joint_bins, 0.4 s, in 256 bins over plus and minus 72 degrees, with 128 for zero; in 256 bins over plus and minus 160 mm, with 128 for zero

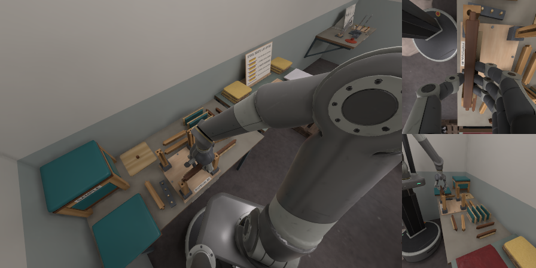R joints 3 17 54 138 -31 38 -1, 289 271 274, -2 4 -100, 51 86 3, 16, tips 0 -20 175, 30 19 178, 0 19 177, -30 19 177. Torso joints 863. Base. Head 19 55. Camera 9 179 962, 55 18 -82, 32 -95 0

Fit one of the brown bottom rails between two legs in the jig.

125 130 125 129 125 125 131 2 128 128 128 128 128 128 128 128 128 128 128 128 128 128 128 128 128 128
